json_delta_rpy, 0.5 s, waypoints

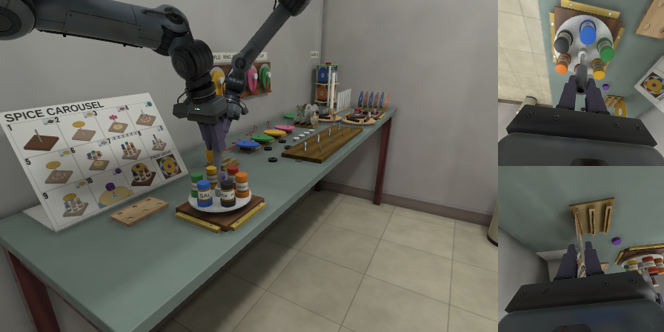R 476 -294 890, 4 50 -86, -100 -2 -6, 18. L 226 2 962, 0 -26 -97, 100 0 0, 21. Base. Camera -257 527 1164, 55 -76 -35, -81 -58 -3

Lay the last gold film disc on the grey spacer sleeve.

{"right": {"position": {"x": 0.0, "y": -0.1, "z": 0.1}, "grip": 0.00}, "left": {"position": {"x": 0.6, "y": -0.5, "z": -31.1}, "rotation": {"roll": -0.4, "pitch": 0.3, "yaw": -0.3}, "grip": 0.00}, "base": {"forward": -0.1, "left": 0.1, "turn_left": 0.0}}
